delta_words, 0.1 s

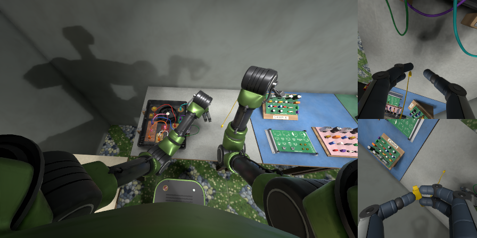R 358 439 406, 30 91 29, -70 41 -58, 6, tips 0 -12 128, 12 12 131, -12 10 130. L 176 681 433, 34 94 -9, -14 14 98, 28, tips 0 21 146, 12 -16 146, -12 -31 146. Base. Camera 802, 0 85 52, 100 0 0

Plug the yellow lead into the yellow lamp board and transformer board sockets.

R left 65 up 10 near 17 tipaway 0 close 6t500504498i500495498m500497498 L right 3 down 2 near 3 ccw 1 open 1t500500500i500500500m500500500 B500500500
